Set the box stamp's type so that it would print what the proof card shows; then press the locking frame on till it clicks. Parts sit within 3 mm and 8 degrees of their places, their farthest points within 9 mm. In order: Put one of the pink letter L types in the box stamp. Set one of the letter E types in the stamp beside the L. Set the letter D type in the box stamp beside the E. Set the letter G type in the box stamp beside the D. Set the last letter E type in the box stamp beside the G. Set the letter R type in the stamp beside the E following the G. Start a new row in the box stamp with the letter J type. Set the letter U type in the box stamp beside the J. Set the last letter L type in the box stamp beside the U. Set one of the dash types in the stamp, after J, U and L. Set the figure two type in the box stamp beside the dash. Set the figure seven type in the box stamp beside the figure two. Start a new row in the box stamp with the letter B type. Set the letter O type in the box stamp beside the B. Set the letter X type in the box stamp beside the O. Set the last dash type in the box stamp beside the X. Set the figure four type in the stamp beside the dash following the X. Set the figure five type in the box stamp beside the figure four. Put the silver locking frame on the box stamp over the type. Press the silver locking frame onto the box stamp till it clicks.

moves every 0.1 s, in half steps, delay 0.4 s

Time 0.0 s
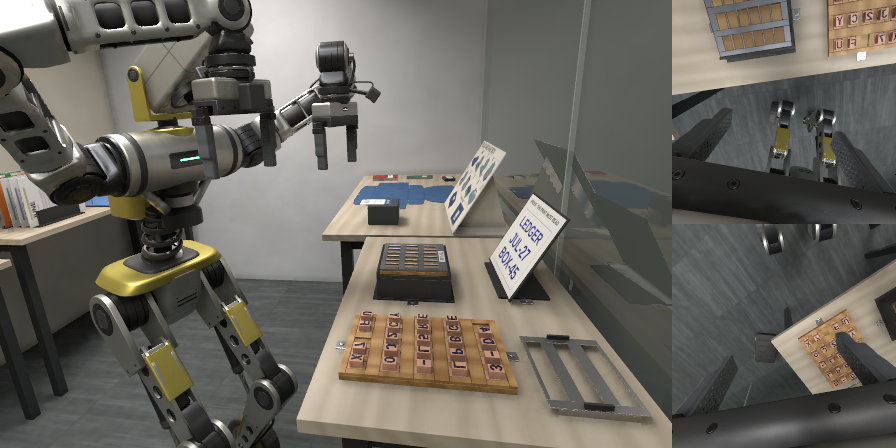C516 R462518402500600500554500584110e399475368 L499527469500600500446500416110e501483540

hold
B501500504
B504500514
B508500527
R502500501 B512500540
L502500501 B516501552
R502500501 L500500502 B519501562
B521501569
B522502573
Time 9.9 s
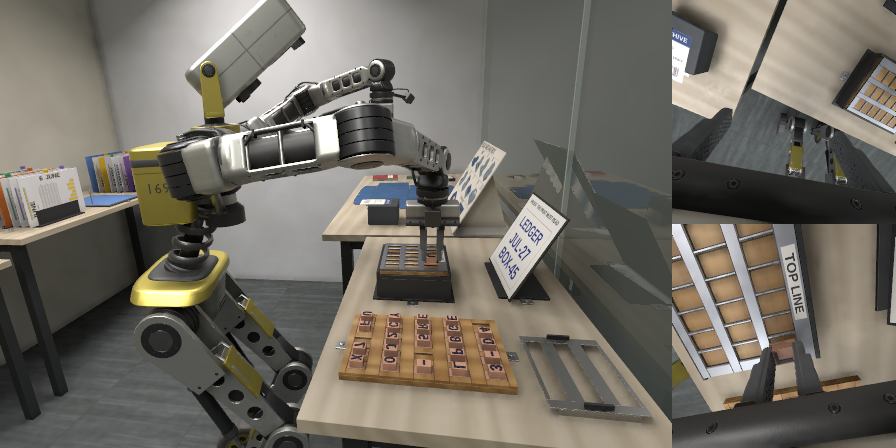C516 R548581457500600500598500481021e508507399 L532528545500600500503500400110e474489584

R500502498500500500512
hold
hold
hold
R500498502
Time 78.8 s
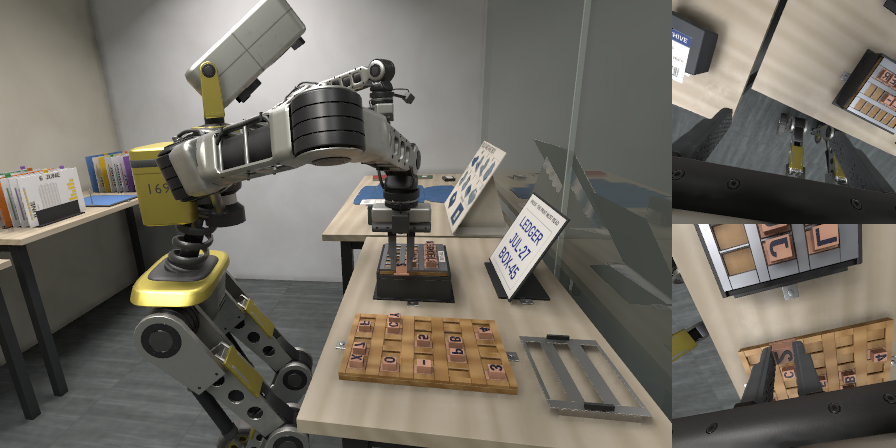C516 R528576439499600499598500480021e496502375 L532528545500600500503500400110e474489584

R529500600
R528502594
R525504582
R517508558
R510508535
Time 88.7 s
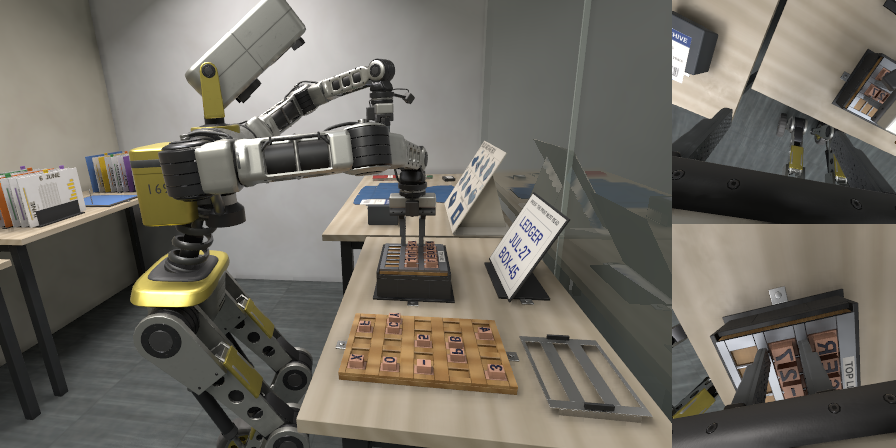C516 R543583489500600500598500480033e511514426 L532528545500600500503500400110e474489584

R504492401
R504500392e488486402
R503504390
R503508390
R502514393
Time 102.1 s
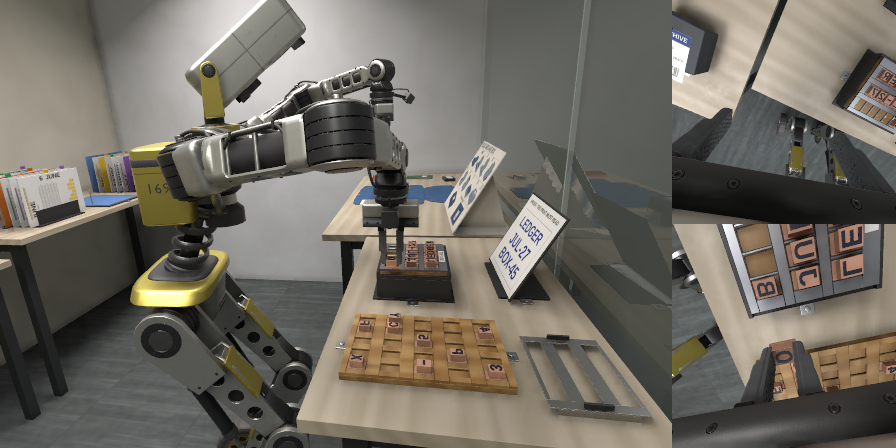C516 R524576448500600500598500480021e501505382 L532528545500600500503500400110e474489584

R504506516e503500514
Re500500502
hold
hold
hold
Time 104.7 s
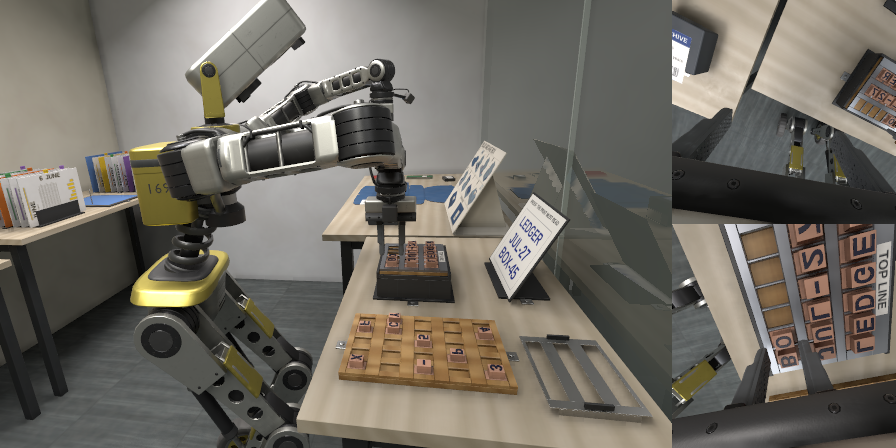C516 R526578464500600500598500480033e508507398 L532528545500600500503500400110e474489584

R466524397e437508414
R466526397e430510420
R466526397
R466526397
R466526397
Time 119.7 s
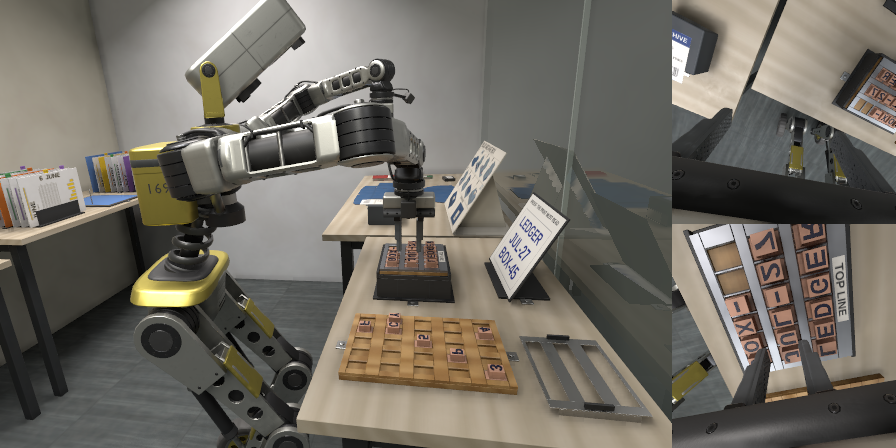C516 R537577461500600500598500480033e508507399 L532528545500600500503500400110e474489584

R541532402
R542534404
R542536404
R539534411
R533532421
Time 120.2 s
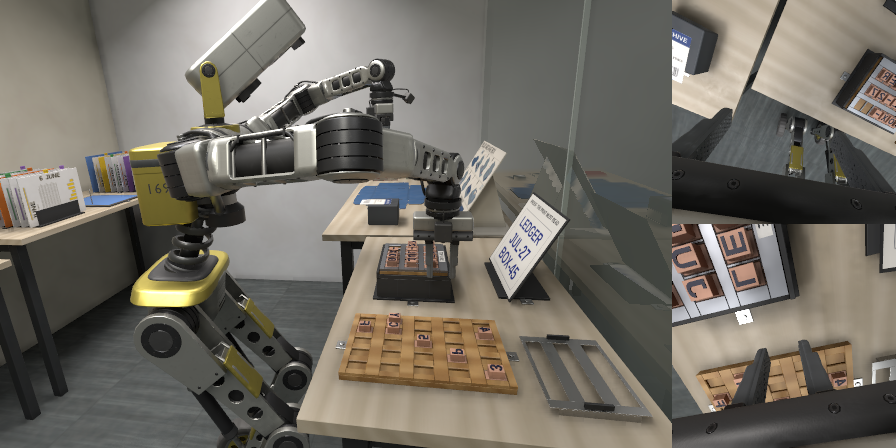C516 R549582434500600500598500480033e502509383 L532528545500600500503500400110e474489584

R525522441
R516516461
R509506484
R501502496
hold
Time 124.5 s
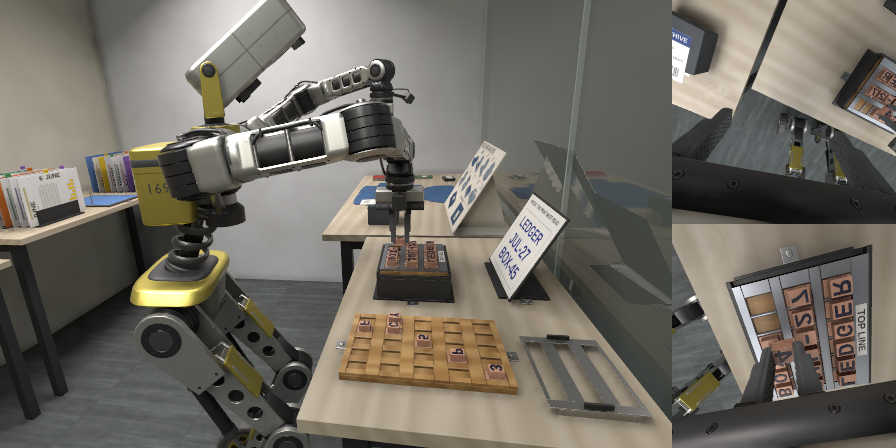C516 R533576481500600499598500480021e510506414 L532528545500600500503500400110e474489584

hold
R500502500
R500512498
R500522498
R500522500
R500518500
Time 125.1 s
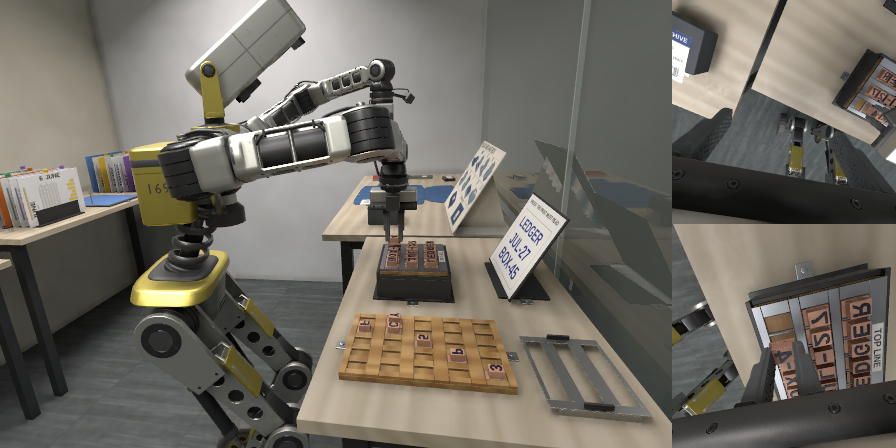C516 R531578486500600500598500480021e511507418 L532528545500600500503500400110e474489584

R500512500
R500508500
R500504500
R500502500500500500512
hold
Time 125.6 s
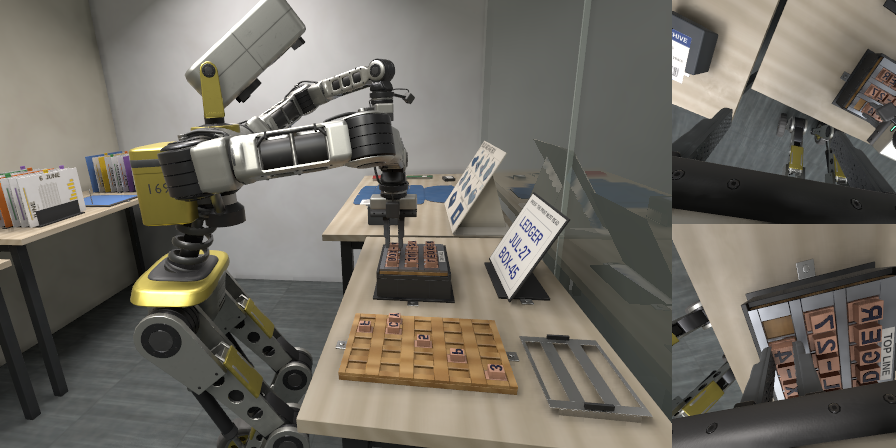C516 R531583486500600500598500480021e511510418 L532528545500600500503500400110e474489584

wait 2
R500498500
R500490500
R501478496
R501470477
R500468455
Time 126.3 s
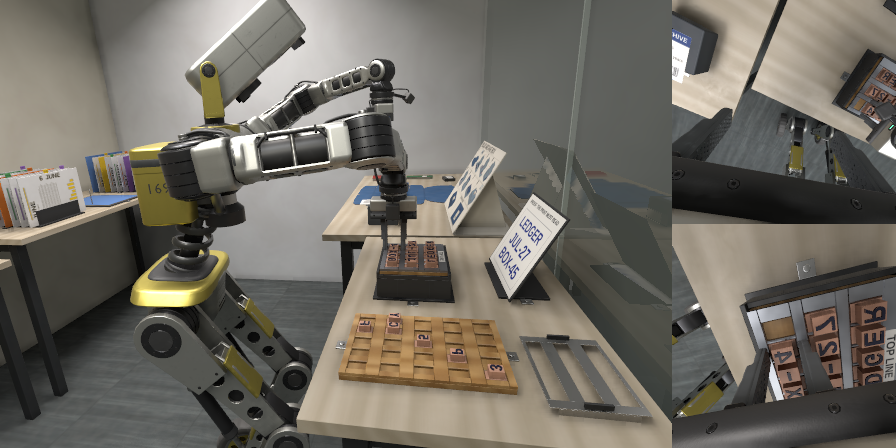C516 R531583486500600500598500480033e511510419 L532528545500600500503500400110e474489584

R502478430
R502492409
R501502399
R501506397e475492409
R501510397
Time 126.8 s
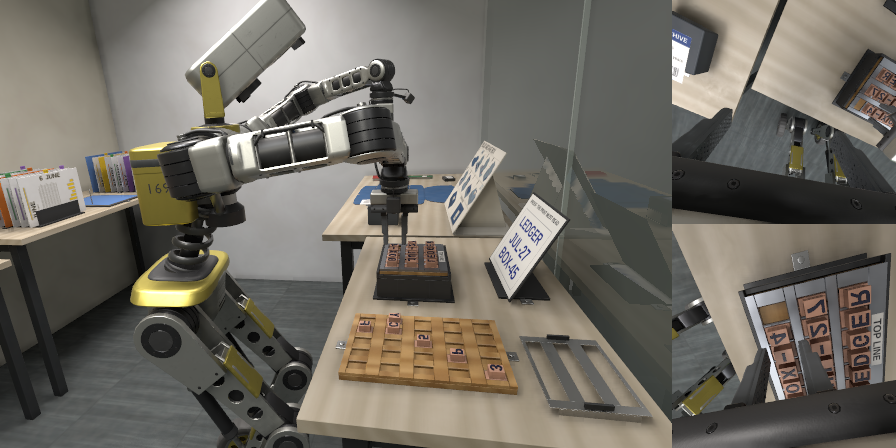C516 R531578481500600500598500480033e511507413 L532528545500600500503500400110e474489584

R501514399
R503520399
R502524401
R502528403
R500530403
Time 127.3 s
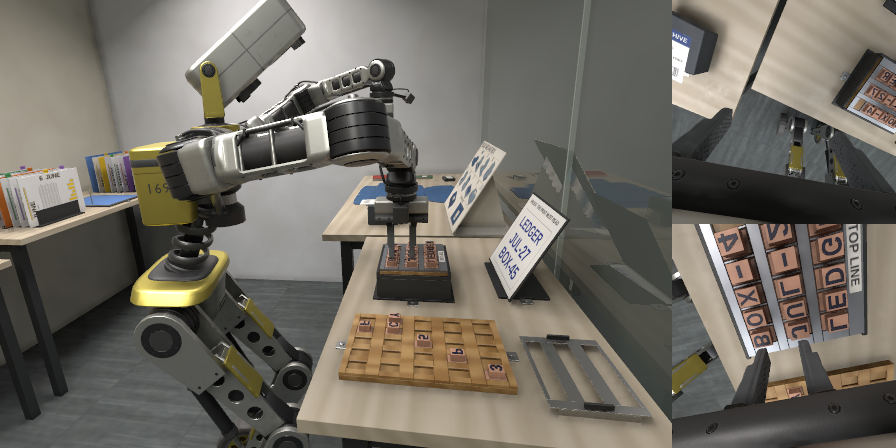C516 R531578454500600500598500480033e505505389 L532528545500600500503500400110e474489584

R502532403e454512443
R500532403e453510449
R502530411
R500528422
R501520444
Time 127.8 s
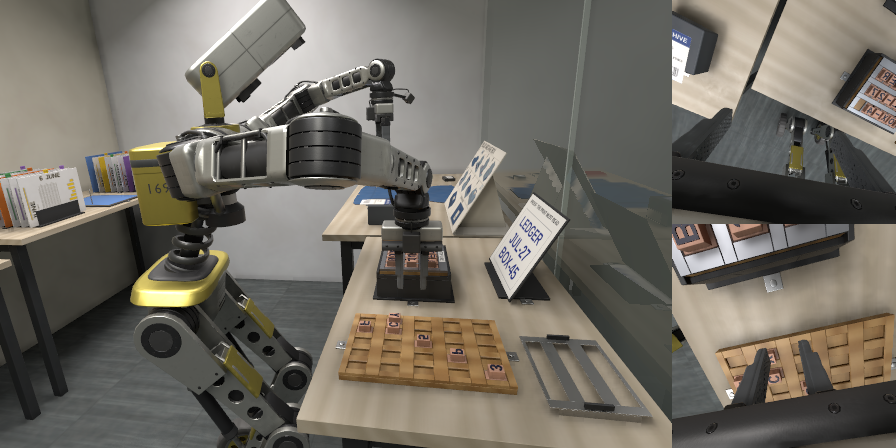C516 R532584428500600500598500480033e493509369 L532528545500600500503500400110e474489584

R502512465
R500506484
hold
R500500500
hold
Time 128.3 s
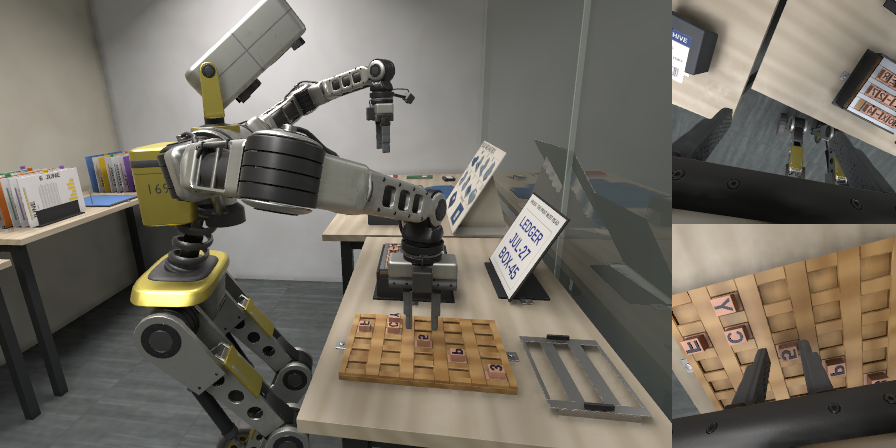C516 R532592406500600500598500480033e482513359 L532528545500600500503500400110e474489584

R500502500
R500516500
R500528500
R500522500
R500510500
hold
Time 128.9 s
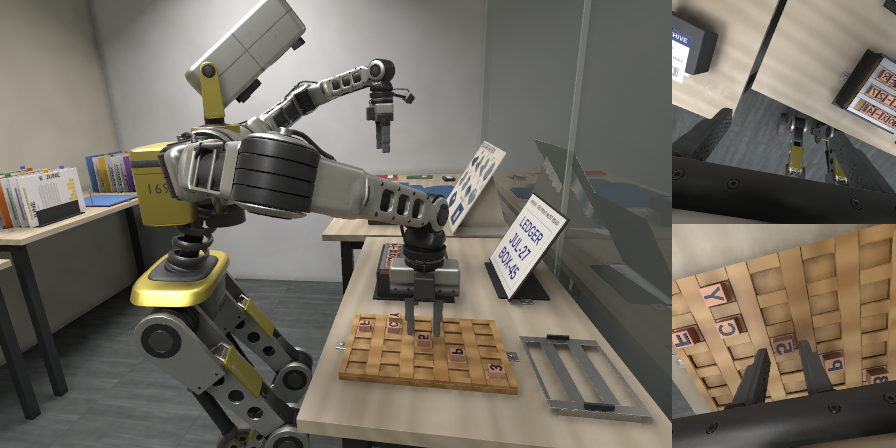C516 R532593404500600500598500480033e481513358 L532528545500600500503500400110e474489584

hold
R500500502500500500467
hold
hold
hold
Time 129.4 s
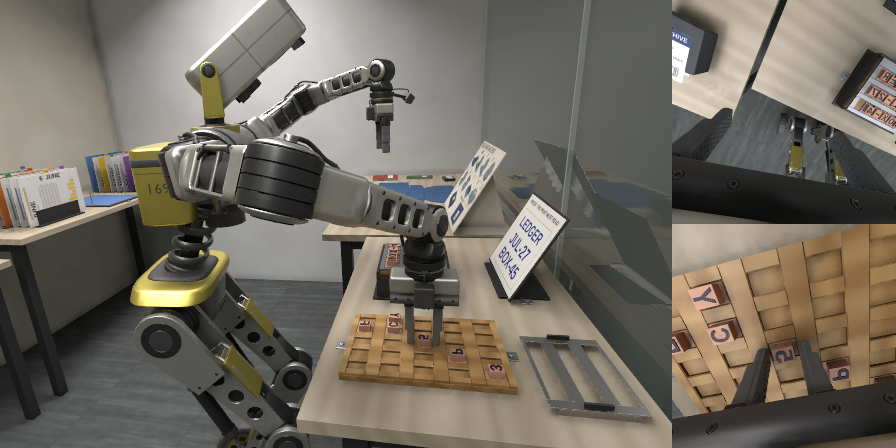C516 R532597403500600500598500480033e482515358 L532528545500600500503500400110e474489584

R500498500
R500484500
R500466500
R500440508
R501422522e501468504
R500426555e521464522
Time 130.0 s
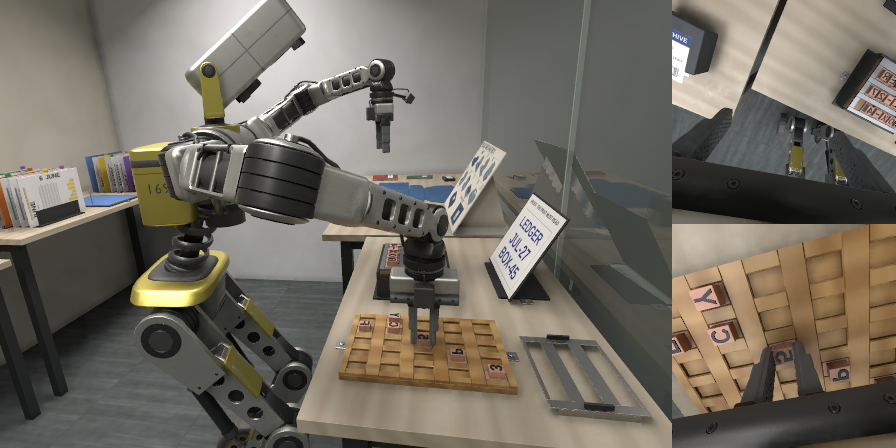C516 R532597404500600500598500480021e482515359 L532528545500600500503500400110e474489584

R499442584
R499464603
R501480611
R501492613
R499498613e555488578
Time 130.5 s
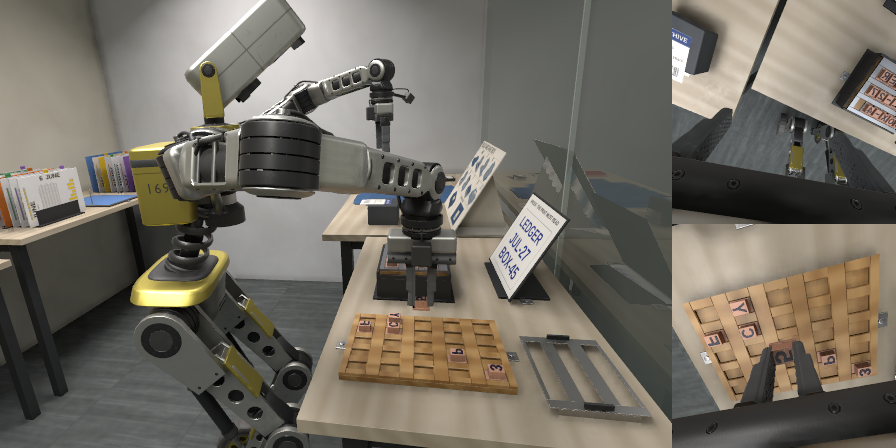C516 R532580412500600500598500480021e483509360 L532528545500600500503500400110e474489584

R499500613e550490583
R499500611e545496586
R499500613e540500591
R501500613
R501500613
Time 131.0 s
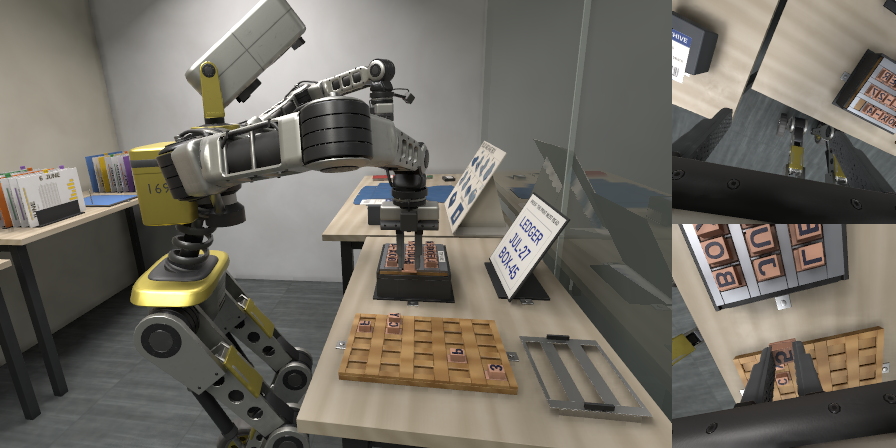C516 R532576442499600499598500480021e498505377 L532528545500600500503500400110e474489584

R499500611
R500500607
R499504595
R500508570
R499510541
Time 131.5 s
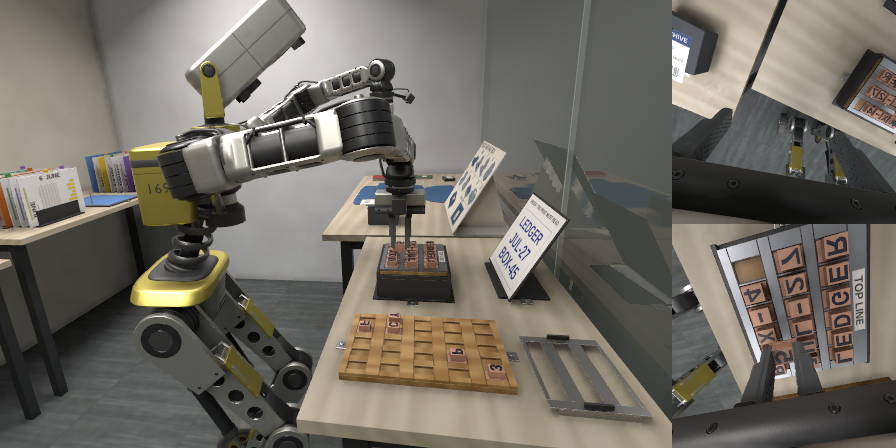C516 R532576472499600499598500480021e509505403 L532528545500600500503500400110e474489584

R502508518
hold
hold
hold
R500510498
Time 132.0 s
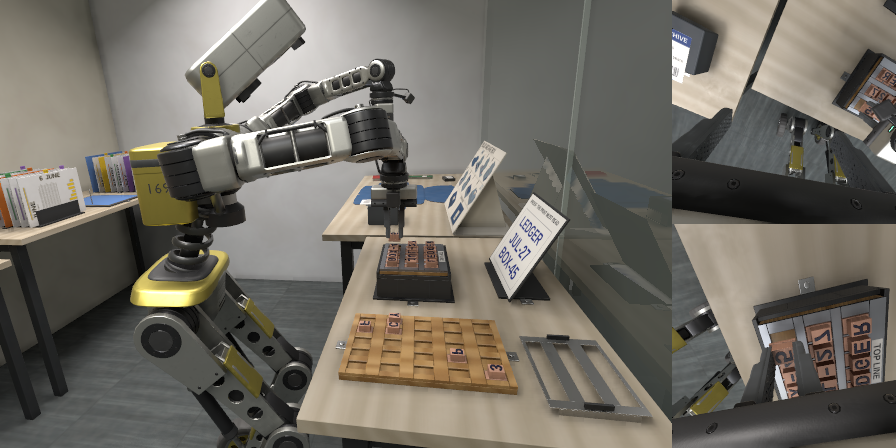C516 R532578492499600500598500480021e511508424 L532528545500600500503500400110e474489584

R500522498
R500524498
R500518500
R500512502
R500508500
R500506500
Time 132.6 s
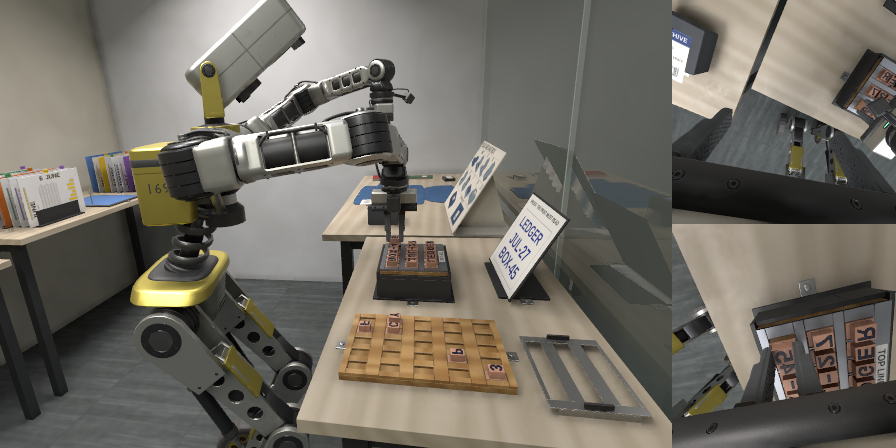C516 R532581491500600500598500480021e511510424 L532528545500600500503500400110e474489584

R500502500500500500512
hold
hold
hold
R500498500
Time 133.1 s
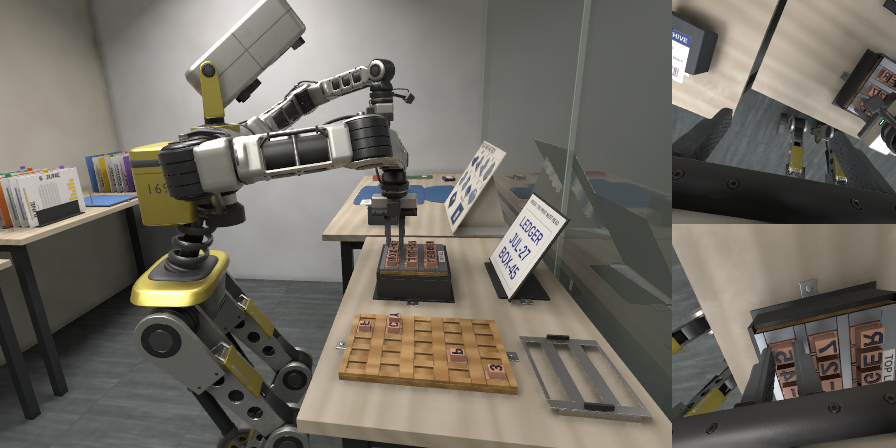C516 R532583492500600500598500480023e511511425 L532528545500600500503500400110e474489584

R500488500
R501476496
R504470474
R509470451
R517480422
R521492405500500500518e495486417
R521500397e490490414
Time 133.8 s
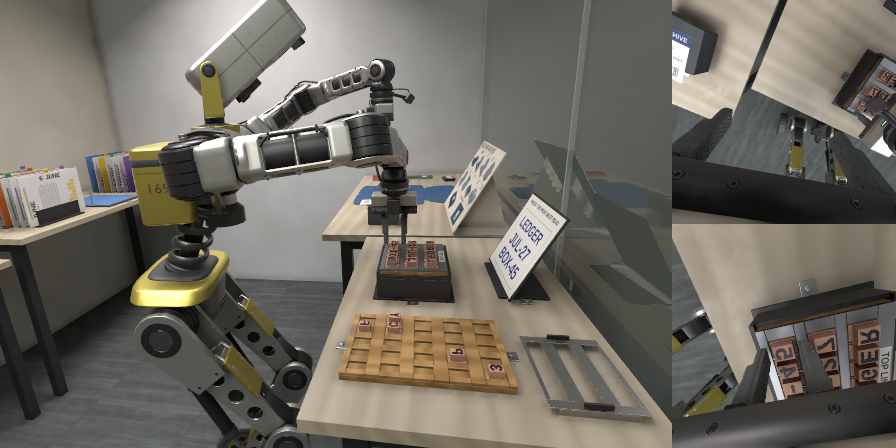C516 R532581491500600500598500480033e511510424 L532528545500600500503500400110e474489584

R521500397e484494413
R521502397e478496415
R521504397
R521506397
R523508396
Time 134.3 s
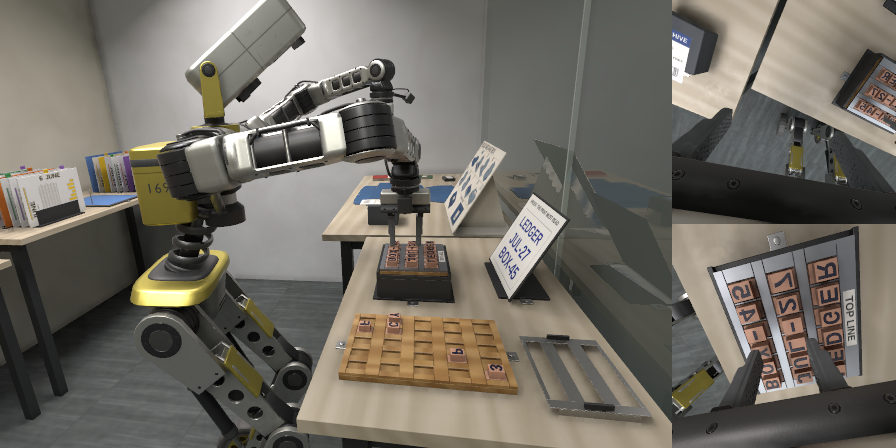C516 R536577470500600500598500480051e510506405 L532528545500600500503500400110e474488584

R521510397
R522510399
R522512399
R521514397
R521514397e470506460
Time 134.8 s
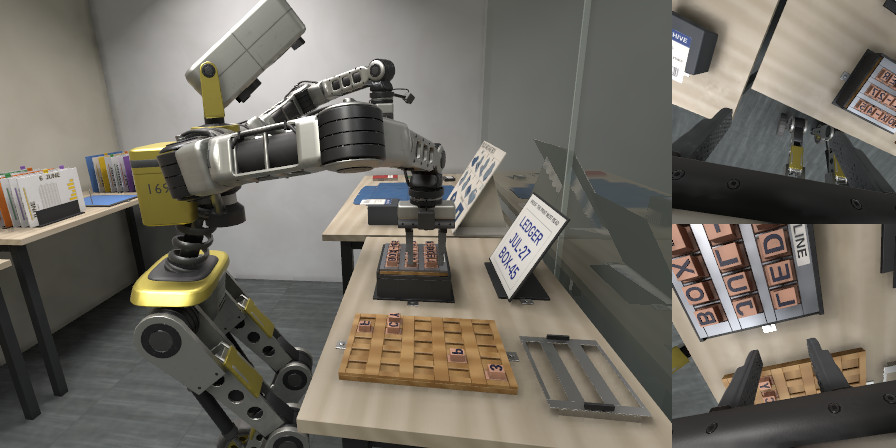C516 R542578442500600500598500480051e503507384 L532528545500600500503500400110e474489584

R523512396
R524510398
R521512397
R522512399
R522514399
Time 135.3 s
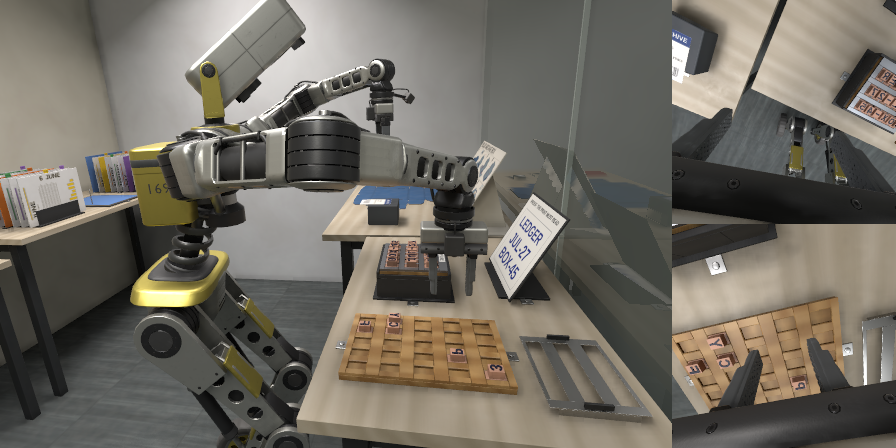C516 R548581414500600500598500480051e494510370 L532528545500600500503500400110e474489584

R522514399
R522512399
R521512405
R518512416
R512512438
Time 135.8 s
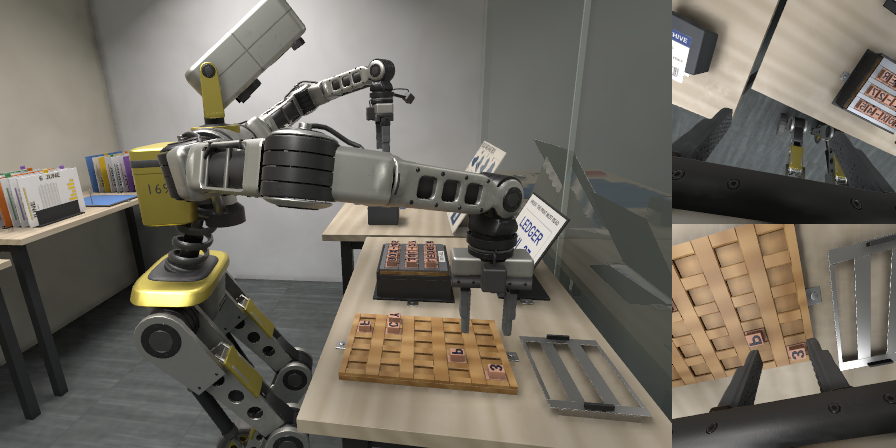C516 R554584386500600500598500480051e487513363 L532528545500600500503500400110e474489584

R507510461
R506504482
R503502495
hold
hold
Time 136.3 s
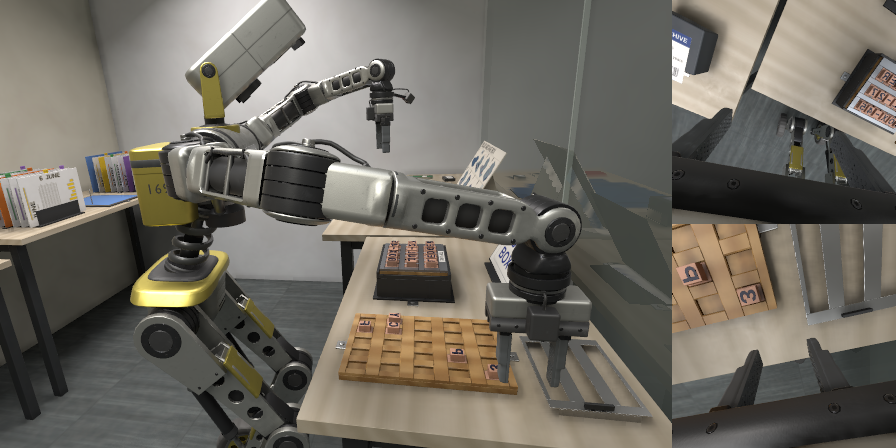C516 R558588363500600500598500480051e488517363 L532528545500600500503500400110e474489584

R500500500500498500500 B501500500
B510500500
B525500499
B539500499
B546500500
B544500500
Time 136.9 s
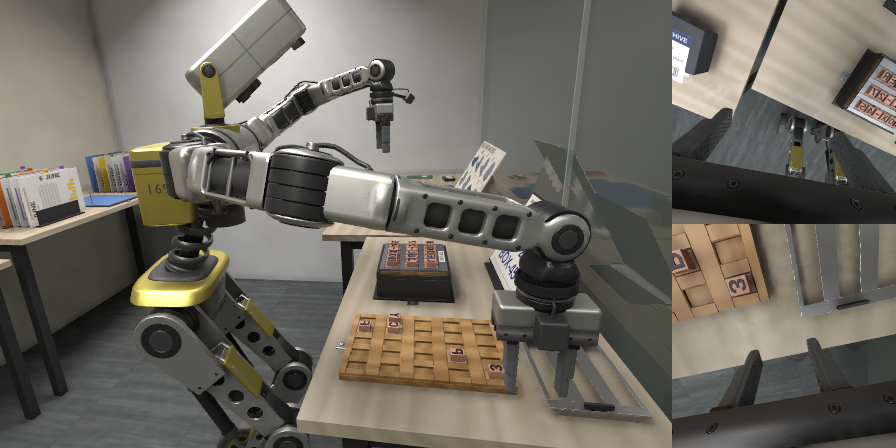C516 R559589361500600500598500481051e489518364 L532528545500600500503500400110e474489584

B532500499
B515500499
hold
hold
hold
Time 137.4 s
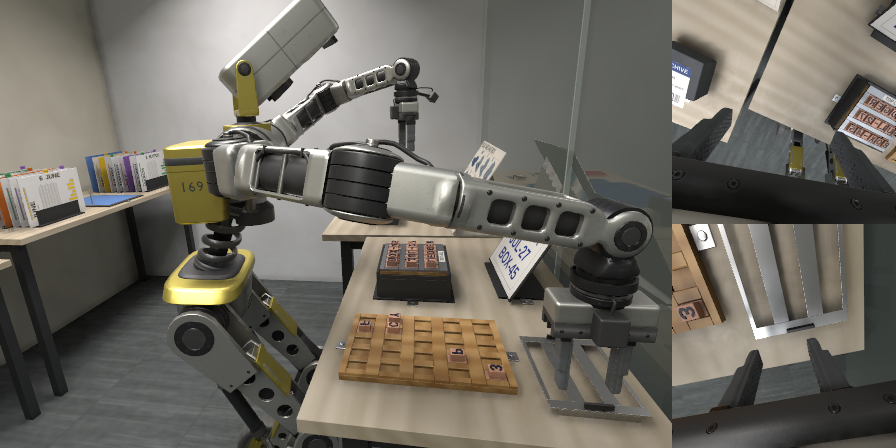C516 R578589361500600500598500481051e508518364 L552528545500600500503500400110e493489585

hold
hold
hold
R500508502
R503520503
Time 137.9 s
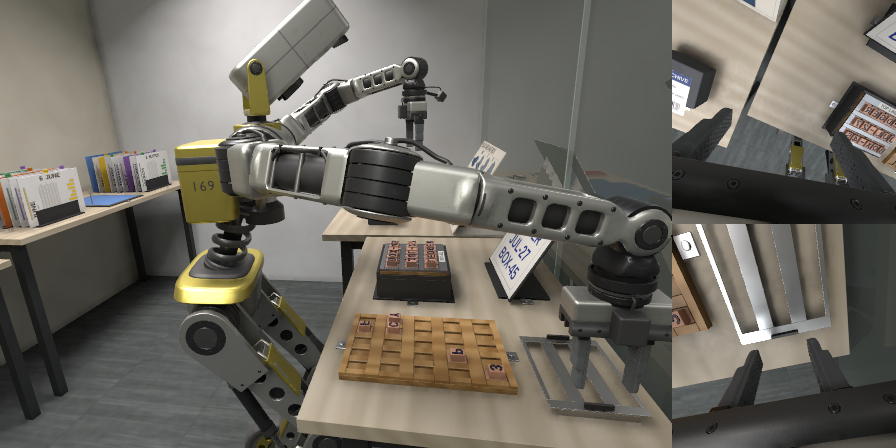C516 R582589361500600500598500481051e511518364 L555528545500600500503500400110e497489585

R503530505
R503532505
R503530503
R502524501
R500516500
R500510500
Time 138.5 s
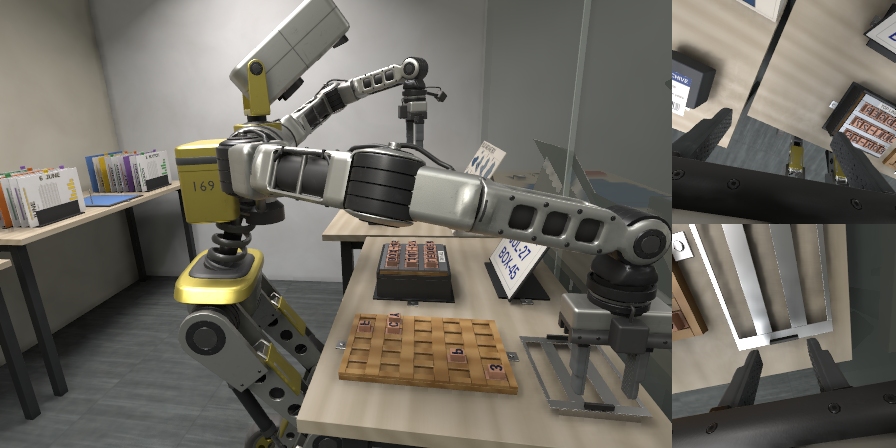C516 R582592361500600500598500481051e512520365 L555528545500600500503500400110e497489585

hold
R500502500
R500500500500500500460
R500500500500500500460
R500500500500502500460
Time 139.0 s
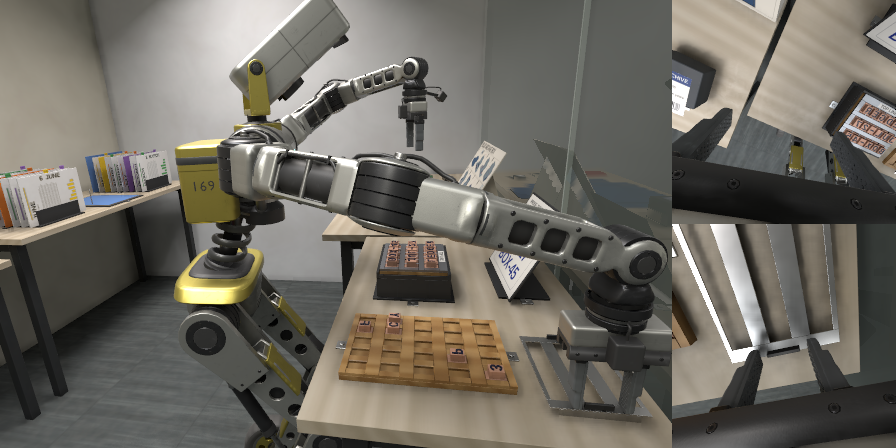C516 R582598362500600500598500481051e513523367 L555528545500600500503500400110e497489585

R500500500500500500490
R500500500500500500490
R500494500500500500490
R500488500
R500474500
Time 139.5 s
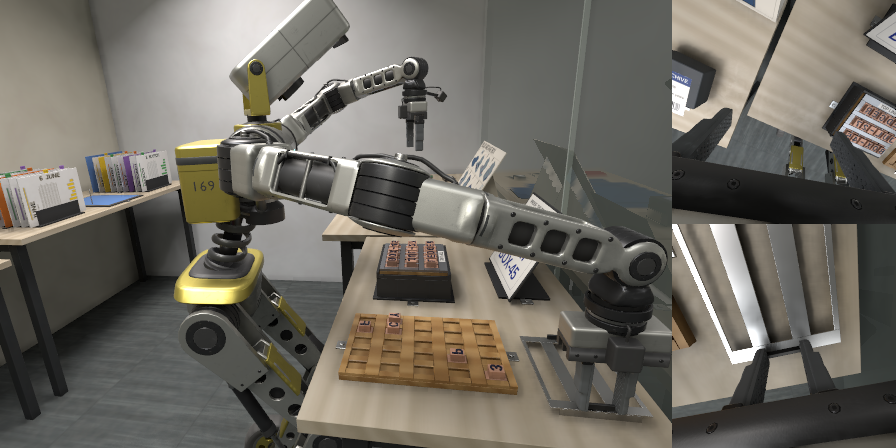C516 R582598362500600500598500480035e513523367 L555528545500600500503500400110e497489585

R500464500
R500454500
R500454500
R500464500
R500478500
R500488500
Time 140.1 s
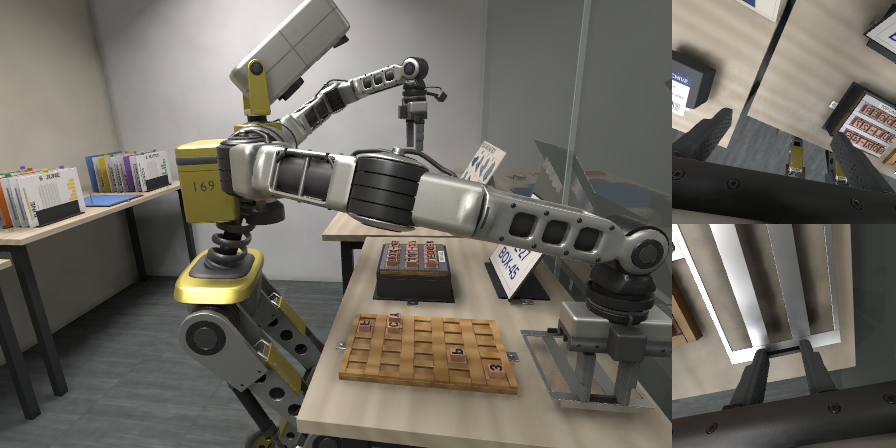C516 R582594362500600500598500480035e513521366 L555528545500600500503500400110e497489585

hold
hold
hold
hold
R499500502
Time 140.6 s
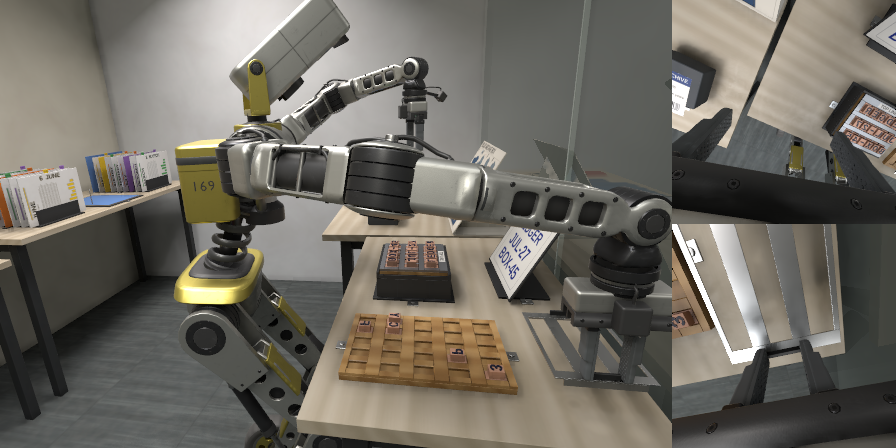C516 R582586362500600500598500480035e512517365 L555528545500600500503500400110e497489585

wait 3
R500488500
R499476502
R497458507
R493448514
R479456542502500500500
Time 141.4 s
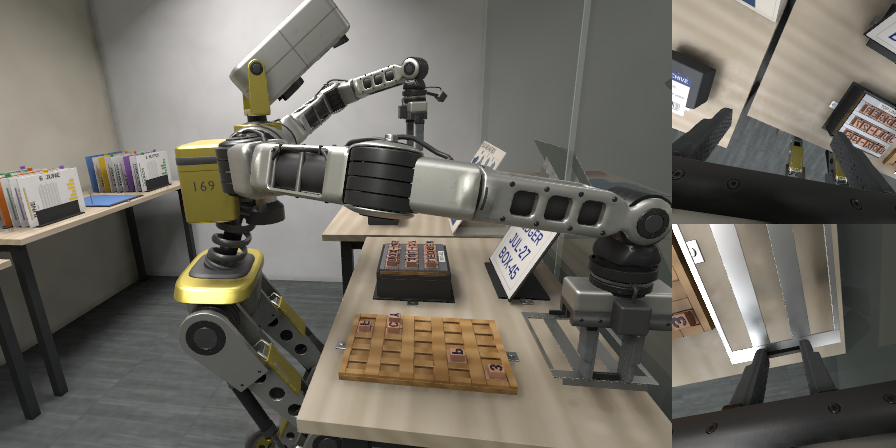C516 R582586362500600500598500480035e512517364 L555528545500600500503500400110e497489585

R465474570
R455488588
R454496593e480486486
R452498593
R452498593
